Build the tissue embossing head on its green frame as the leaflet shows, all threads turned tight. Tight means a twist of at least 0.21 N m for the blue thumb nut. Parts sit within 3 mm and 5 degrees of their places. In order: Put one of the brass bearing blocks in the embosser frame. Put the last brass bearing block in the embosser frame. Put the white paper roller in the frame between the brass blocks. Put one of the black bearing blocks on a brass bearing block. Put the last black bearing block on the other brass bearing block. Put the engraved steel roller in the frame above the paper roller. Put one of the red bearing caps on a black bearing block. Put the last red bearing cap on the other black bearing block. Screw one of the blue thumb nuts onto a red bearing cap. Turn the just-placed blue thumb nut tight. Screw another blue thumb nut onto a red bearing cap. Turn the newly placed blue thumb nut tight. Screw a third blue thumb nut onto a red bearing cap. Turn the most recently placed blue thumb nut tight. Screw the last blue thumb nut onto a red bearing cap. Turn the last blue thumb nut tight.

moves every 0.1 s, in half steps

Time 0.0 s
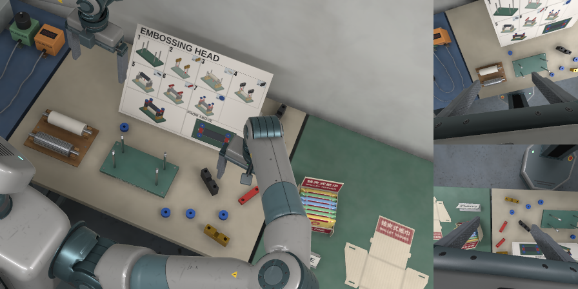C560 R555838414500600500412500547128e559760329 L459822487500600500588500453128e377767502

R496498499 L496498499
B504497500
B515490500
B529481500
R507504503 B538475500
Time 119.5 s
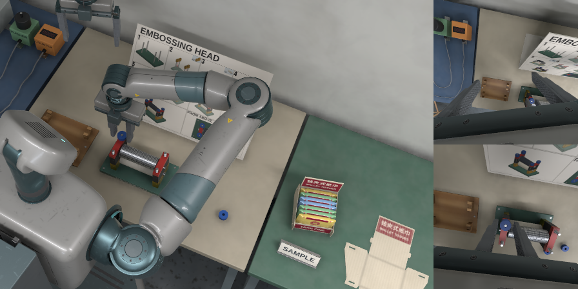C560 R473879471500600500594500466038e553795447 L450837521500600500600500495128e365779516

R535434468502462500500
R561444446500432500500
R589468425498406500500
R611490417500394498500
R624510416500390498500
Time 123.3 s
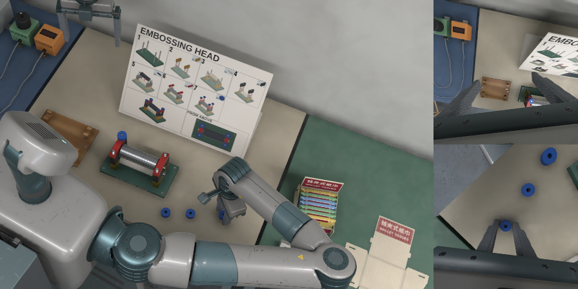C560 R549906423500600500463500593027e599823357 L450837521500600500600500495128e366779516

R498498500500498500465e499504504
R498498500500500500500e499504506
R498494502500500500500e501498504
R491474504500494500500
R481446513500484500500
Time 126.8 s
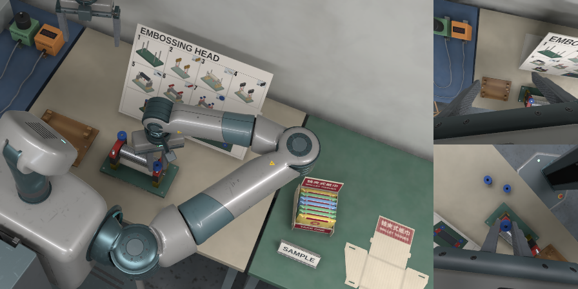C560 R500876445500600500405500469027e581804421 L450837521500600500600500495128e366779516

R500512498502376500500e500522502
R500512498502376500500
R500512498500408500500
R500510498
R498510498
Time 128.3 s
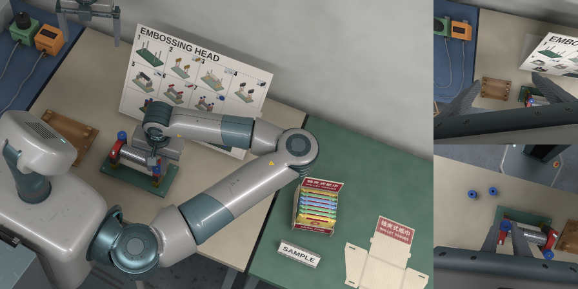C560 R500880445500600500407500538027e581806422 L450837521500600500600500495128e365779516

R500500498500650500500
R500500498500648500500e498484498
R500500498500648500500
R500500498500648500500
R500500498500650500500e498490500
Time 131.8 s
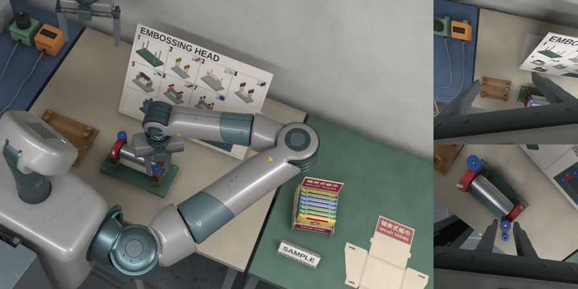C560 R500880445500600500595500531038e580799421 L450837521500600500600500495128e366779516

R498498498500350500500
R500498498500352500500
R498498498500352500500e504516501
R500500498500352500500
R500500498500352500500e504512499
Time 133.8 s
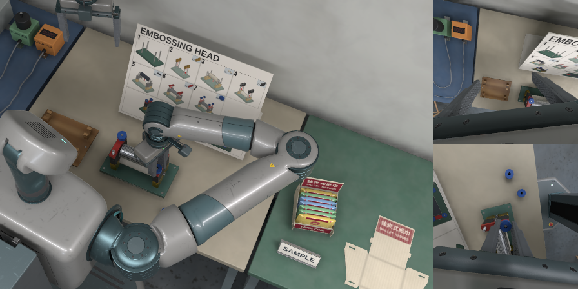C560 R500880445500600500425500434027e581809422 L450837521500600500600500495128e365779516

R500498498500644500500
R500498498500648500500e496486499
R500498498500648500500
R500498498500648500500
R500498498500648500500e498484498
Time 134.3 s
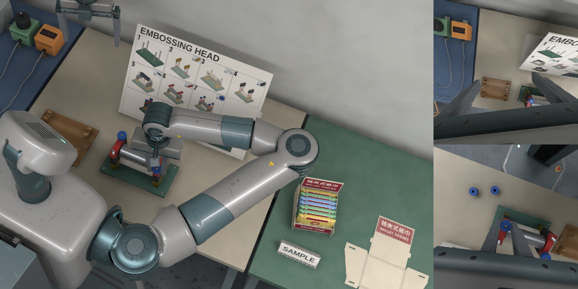C560 R500880445500600500405500530027e581807422 L450837521500600500600500495128e366779516

R500498498500648500500
R500498498500650500500
R500498498500650500500e500488498
R500498498500650500500
R500498498500648500500e503486496
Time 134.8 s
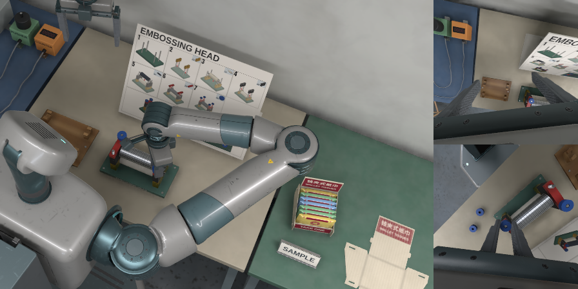C560 R500880445500600500479500598027e580803422 L450837521500600500600500495128e366779516

R500498498500648500500
R500498498500648500500e503488496
R500498498500648500500
R500498498500648500500e501486496
R500498498500648500500
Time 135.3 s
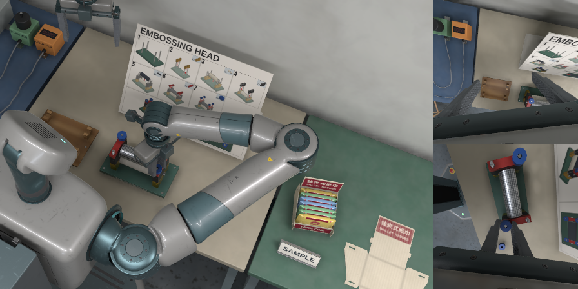C560 R500880445500600500574500567027e580801422 L450837521500600500600500495128e366779516

R500498498500648500500e501486496
R500498498502650500500
R500498498502650500500e499484496
R500498498502648500500
R500498498502648500500
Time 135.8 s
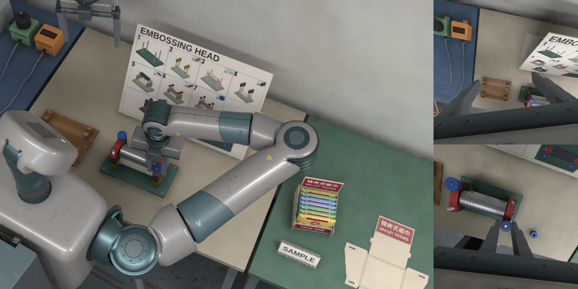C560 R500880445500600500595500468027e579798421 L450837521500600500600500495128e366779516

R500498498502648500500e499486496
R498498498502648500500
R498498498502648500500
R498498498502606500500
R498498498502518500500e500498498
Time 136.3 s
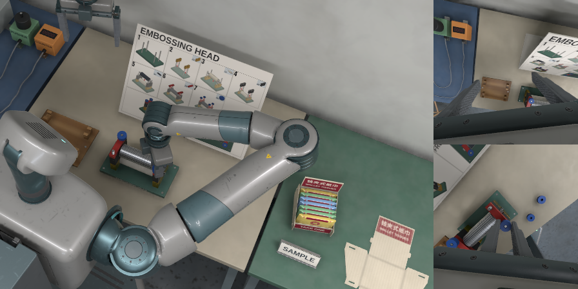C560 R500880445500600500523500403027e579795421 L450837521500600500600500495128e366779516

R498498498502432500511
R498498498502378500500
R500500498502358500500e504516499
R500500498500354500500
R500500498500352500500
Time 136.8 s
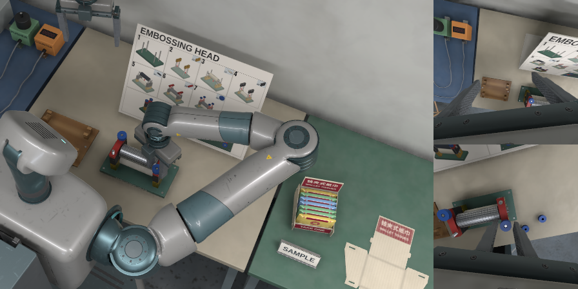C560 R500880445500600500581500441038e579797421 L450837521500600500600500495128e365779516

R500498498500352500500e504516499
R500498498500352500500
R500498498502352500500e505512497
R498498498500352500500
R500498498500352500500
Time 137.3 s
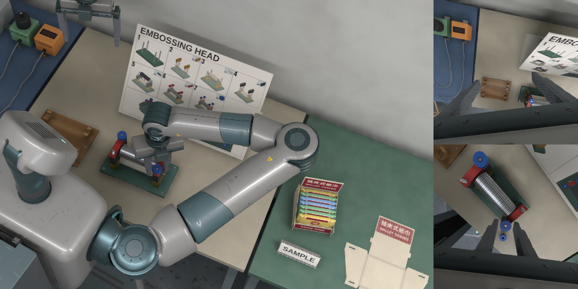C560 R500880445500600500591500540038e580800421 L450837521500600500600500495128e365779516

R498498498500352500500e502514500
R500498498500352500500
R500496498500352500500
R500496498500352500500e504516499
R498498498500352500500
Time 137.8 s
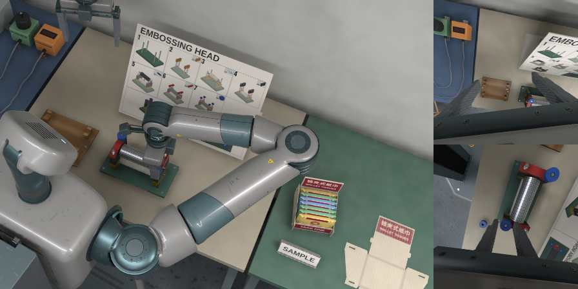C560 R500880445500600500511500599038e580803421 L450837521500600500600500495128e365779516

R498500498500352500500e502512500
R498500498500350500500
R500498498500350500500
R500498498500352500500e500512500
R500500498500352500500
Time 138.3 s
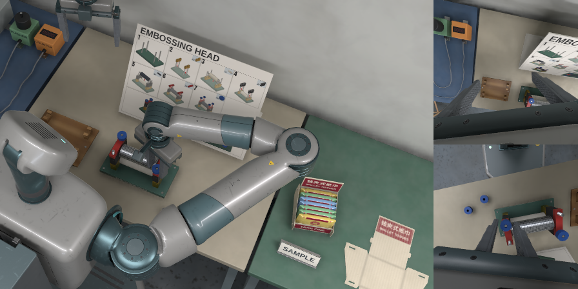C560 R500880445500600500419500558038e581806421 L450837521500600500600500495128e365779516

R498500498500352500500
R498498498500352500500e500514502
R498498498500352500500
R500498498500352498500
R500500498500352500500e502514500
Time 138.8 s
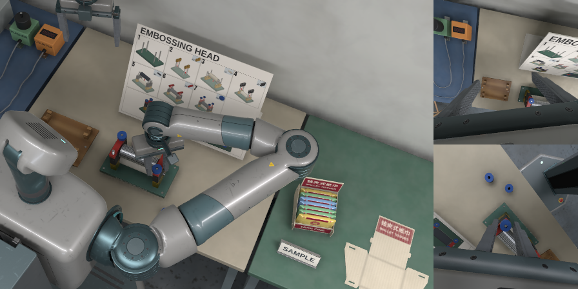C560 R500880445500600500409500458038e581808422 L450837521500600500600500495128e366779516

R500498498502362500500
R500498498502402500500
hold
hold
hold
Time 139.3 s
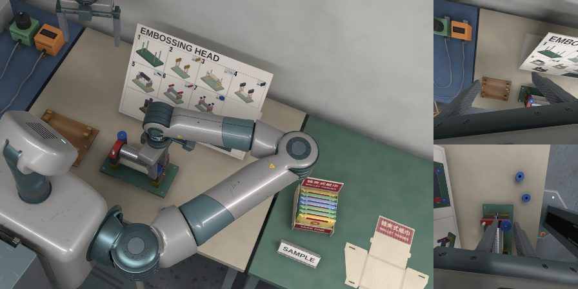C560 R500880445500600500452500412038e581810422 L450837521500600500600500495128e366779516

hold
R498500498500508500462
R498500498500546500500
R498500498500592500500e500494500
R498500498500628500500
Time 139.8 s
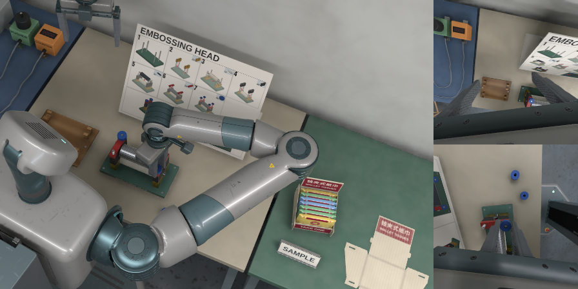C560 R500880445500600501435500424027e581810422 L450837521500600500600500495128e366779516

R498500498500642500500e498484500
R500500498500646500500
R500500498500648500500
R500500498500648500500e500490498
R500500498500648502500
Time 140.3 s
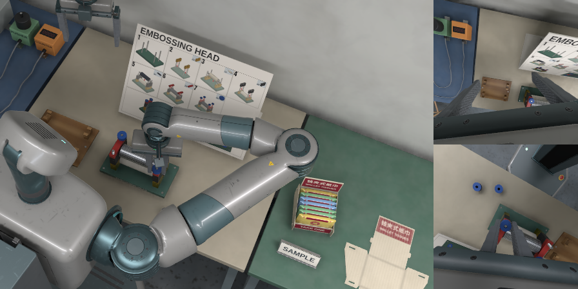C560 R500880445500600500401500516027e581807422 L450837521500600500600500495128e366779516

R500500498500648502500e499486496
R500500498500650502500
R500500498500650502500
R500500498500650500500e503490496
R500500498502648500500
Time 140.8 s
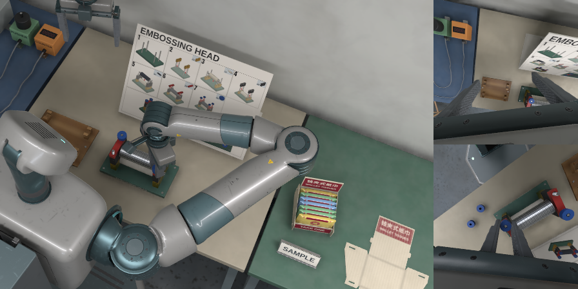C560 R499880445500600500465500594027e580804422 L450837521500600500600500495128e366779516

R500500498502648500500
R500500498502648500500e501488496
R500500498502648500500
R500500498500648500500e501486496
R500500498500648500500
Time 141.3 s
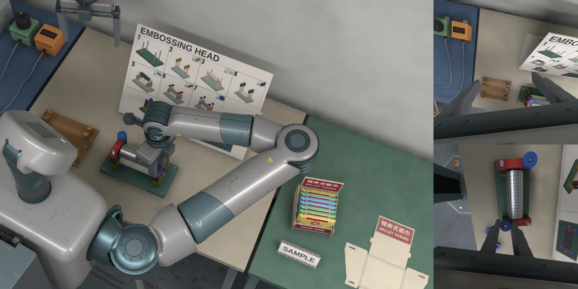C560 R499880445500600500564500577027e580801421 L450837521500600500600500495128e365779516

R500500498500648500500
R500500498500648500500e498488498
R501500496500648500500
R501500496500650500500
R501500496500650500500e494486499
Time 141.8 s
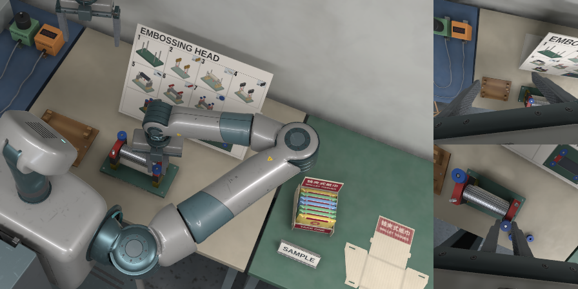C560 R500880445500600500599500483027e580799421 L450837521500600500600500495128e366779516

R501500496500648500500
R498500498500648500500
R498500498500648500500e496486501
R498500498500646500500
R498500498500582500500
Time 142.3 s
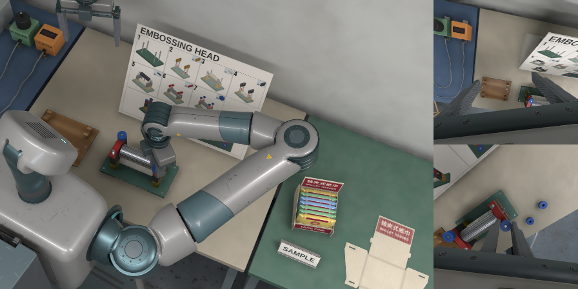C560 R500880445500600500534500406027e579795421 L450837521500600500600500495128e366779516

R498500498500490500511
R498500498500408500500e502510500
R498500498500364500500
R498500498500350500500
R498498498500346500500e504518501
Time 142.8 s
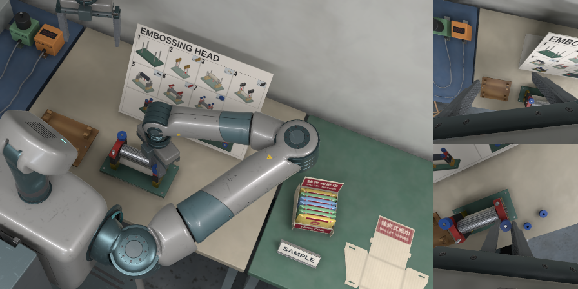C560 R500880445500600500571500430027e579797421 L450837521500600500600500495128e366779516

R498498498500346500500
R500498498500346498500e502514502
R500498498500348500500
R500498498500348500500e504514499
R500498498500348500500
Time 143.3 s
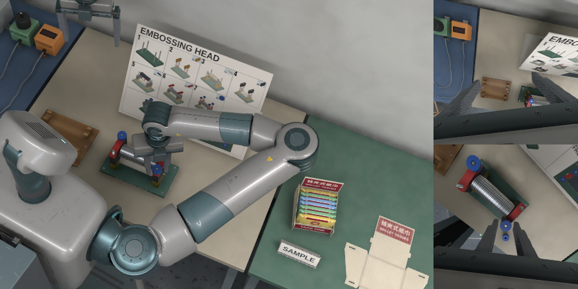C560 R500880445500600500595500531038e580800421 L450837521500600500600500495128e365779516

R500498498500348500500
R498498498500348500500e504516501
R498498498500350500500
R500498498500350500500e504512499
R500500498500348500500
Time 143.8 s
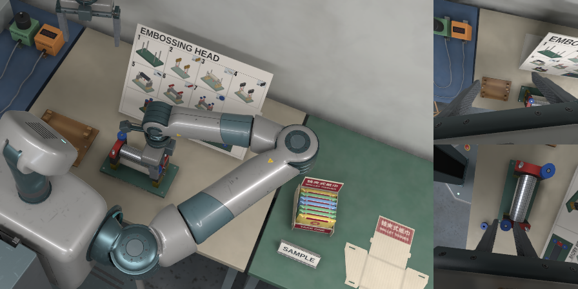C560 R500880445500600500519500598038e580803422 L450837521500600500600500495128e366779516

R500500498500348500500e504514499
R498500498500350500500
R498498498500416500500
R498498498500510500462e502500498
R500498498500592500500e498488498
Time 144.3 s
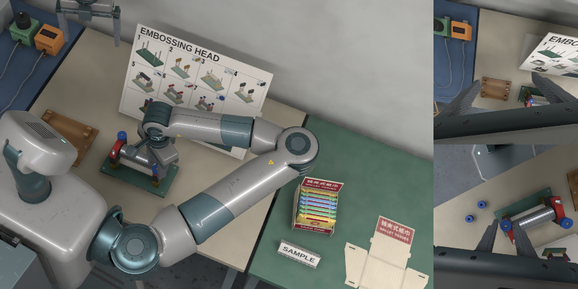C560 R500880445500600500446500584038e580805422 L450837521500600500600500495128e366779516

R500498498500634500500
R500498498500648500500
R500498498500652500500e498488498
R500498498500652500500
R500498498500652500500
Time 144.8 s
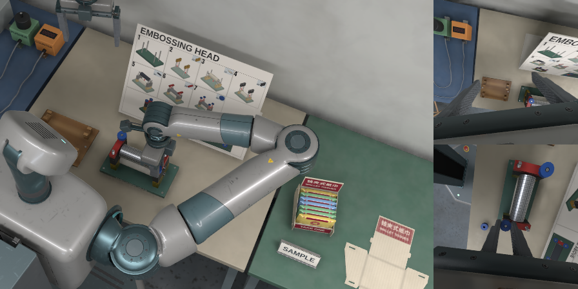C560 R500880445500600500541500591025e580802421 L450837521500600500600500495128e366779516

R500498498500652500500e498486498
R500498498500652500500
R500498498500652500500
R500498498500652500500e498486498
R500498498500652500500
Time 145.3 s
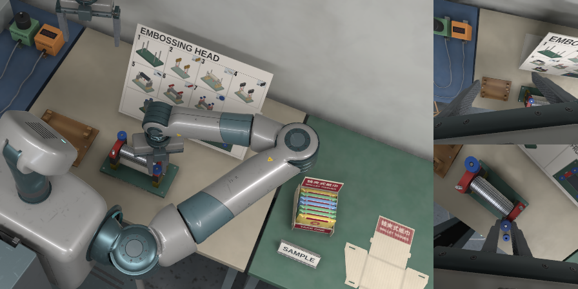C560 R500880445500600500600500507025e580799421 L450837521500600500600500495128e366779516

R500498498500652500500
R500498498500652500500e498486498
R500498498500652500500
R500498498500652500500e496482497
R500498498500650500500
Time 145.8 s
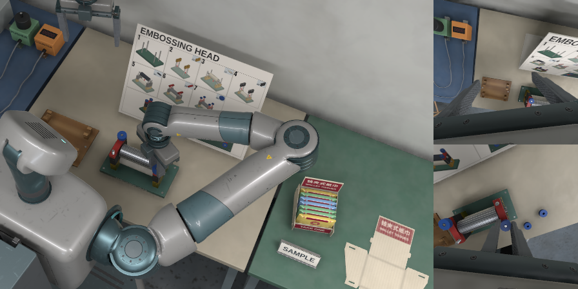C560 R500880445500600500554500416025e579796421 L450837521500600500600500495128e366779516

R500498498500618500500
R500498498500476500500
hold
hold
hold
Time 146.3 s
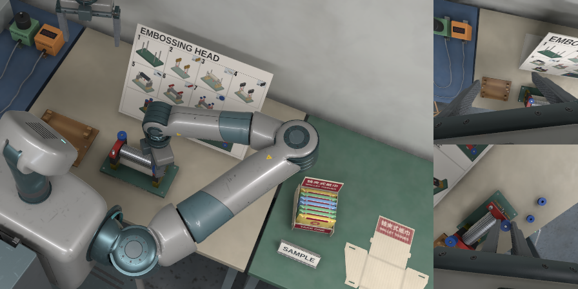C560 R500880445500600500540500408025e579796421 L450837521500600500600500495128e366779516

hold
R498498498500496500513
hold
hold
hold
hold
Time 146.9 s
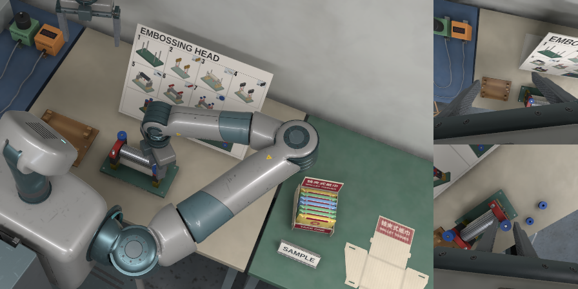C560 R500880445500600500545500411038e579797421 L450837521500600500600500495128e366779516

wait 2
Le506524511
Le509542518
Le514558525
Le516564525
Le518564524
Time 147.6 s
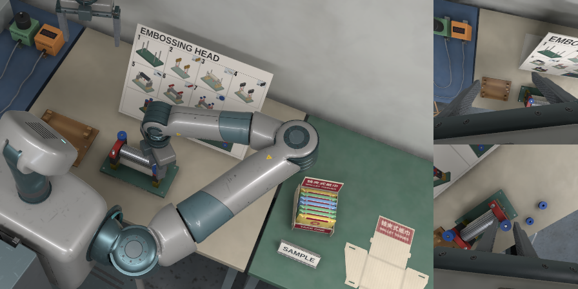C560 R500880445500600500545500411038e579797421 L450837521500600500600500495128e367787519

Le520564522
R500496498 L501500494500500500460e523562521
R502478498500498500500 L513512472500494500460e532546516
R508458500500496500500e506470477 L529526442500486500460e538532515
R536454505502484500500 L548538409500462500460e553508508
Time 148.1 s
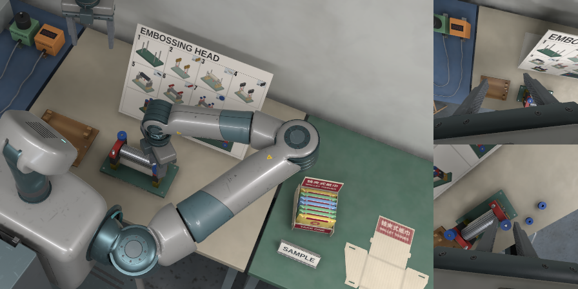C560 R500878445500600500546500411038e579795420 L452839518500600500600500498088e371798523

R571466511502468500500 L558544385500438500460
R605490518500454500500 L563544371500416500465
R626508524500446500500 L564542366500404500500
R636520526500442500500 L560538365498398500500
R640522526500440498500e547542403 L556534364498396500500
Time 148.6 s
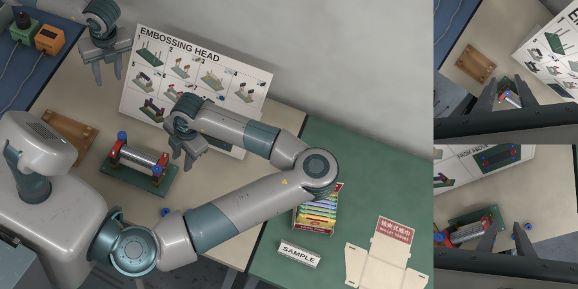C560 R520875450499600500570501428038e590799402 L464848493500600501586499550044e387794523

R640522526500438498500 L554532364498394500500e603458483
R639518528502436498500 L554530366498394500500
R639518528502436498500 L554532364498394498500
R643518529502436498500 L556536364498392498500
R633518527500446498500 L560544365498390498500
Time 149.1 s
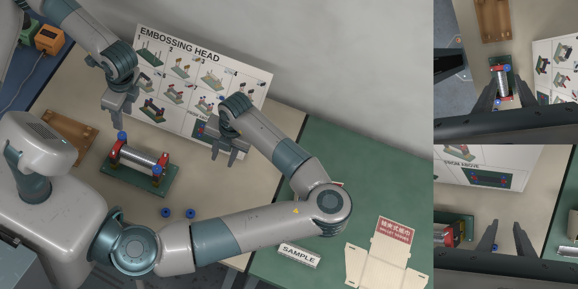C560 R549880455499600500594501465038e596806385 L476855466500600501529499596044e410785518

R616518524500462498500 L561552369498388500500e635466442
R580514517 L566562376498388500500
R543506508502490498500 L567572384498388498500
L571584393498390498500
L571594404498392498500
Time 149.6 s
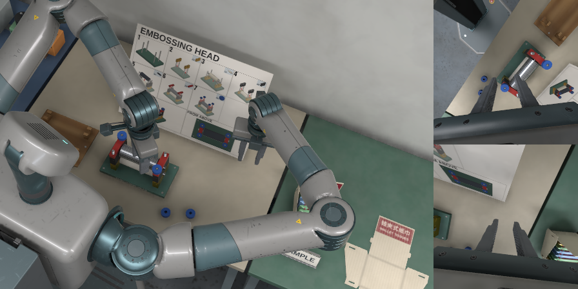C560 R565882458499600500598501482038e598809380 L490868441499600500453499588044e438780504

R498498502500500498500 L573604414500402498500
R498498502 L573610424500416498500
L569606436500440498500
L560594450498462498500
L541568465498480498500
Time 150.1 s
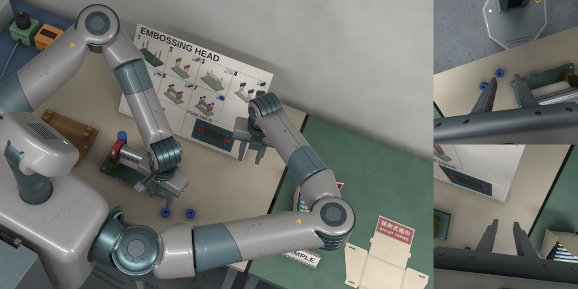C560 R565882459499600500598501482038e598809380 L505890425499600500414499551044e461790490

L522538482
hold
hold
hold
hold
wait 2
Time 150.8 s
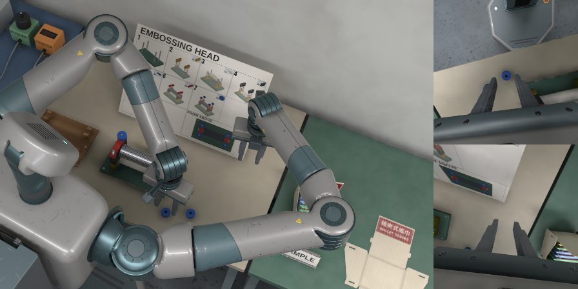C560 R565882459500600500598501482038e597809380 L508895423500600500412500547044e464793488

R494498499
R494496501 L496498501
hold
hold
hold
L496502499
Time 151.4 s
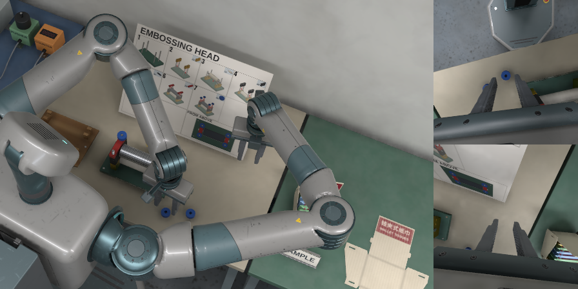C560 R565882459500600500598501482038e597809381 L508895424500600500412500547044e464793488

L496524499
L496548499
L496560501
L498558502
L498538500
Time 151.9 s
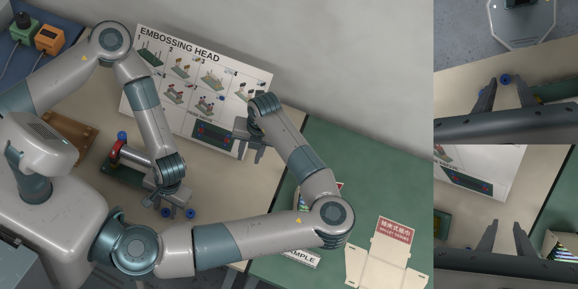C560 R565882459500600500598501482038e597809381 L507904424500600500412500547044e466799488

hold
hold
hold
L498500500502500498460
L498498500502500498460
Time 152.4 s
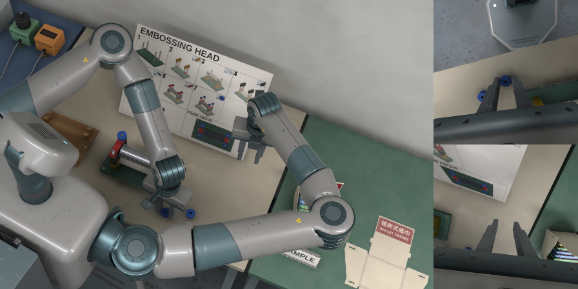C560 R565882459500600500598501482038e597809381 L507906424500600500412500547026e467800488

L498498500500500500470
L498498500500500500500
L498494502
L497466504e491474502
L497432507500498500500
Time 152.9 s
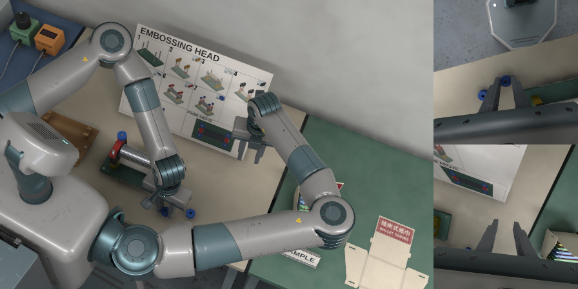C560 R565882459499600500598501482038e597809381 L507903424500600500412500547026e466799488

L498396520500496500500
L496374532500492500500
L495366548500490500500
L493368560500488500500
L489384579500488500500
